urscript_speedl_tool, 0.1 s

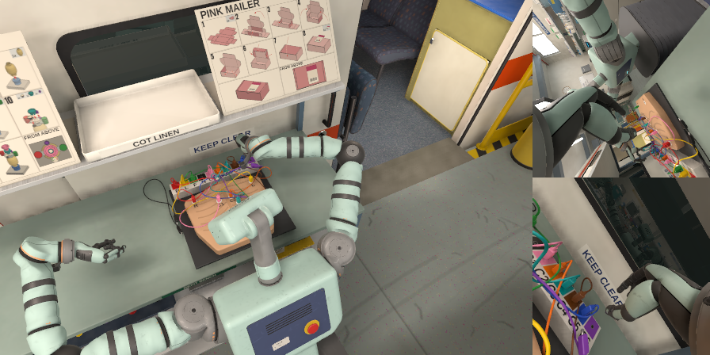R -107 948 945, -8 93 35, -57 -34 75, 16, tips 13 19 105, 13 60 105, 5 36 62. L -451 898 507, 41 51 75, -88 0 48, 16, tips 13 -19 104, 13 -60 106, 5 -36 62. Base. Camera 1096, -1 76 65, 100 2 0

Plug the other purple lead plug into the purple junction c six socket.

speedl(in_tool([-0.016, -0.015, -0.009, -0.19, 0.97, 0.31]), a=5) # right
rq_move(204) # right
set_thumb([0.000, 0.000, 0.000]) # right
set_index([0.000, 0.000, 0.000]) # right
set_middle([0.000, 0.000, 0.000]) # right
speedl(in_tool([0.002, -0.002, -0.005, 0.00, 0.00, 0.00]), a=5) # left
rq_move(204) # left
set_thumb([0.000, 0.000, 0.000]) # left
set_index([0.000, 0.000, 0.000]) # left
set_middle([0.000, 0.000, 0.000]) # left
set_base([0.000, 0.000, 0.00])
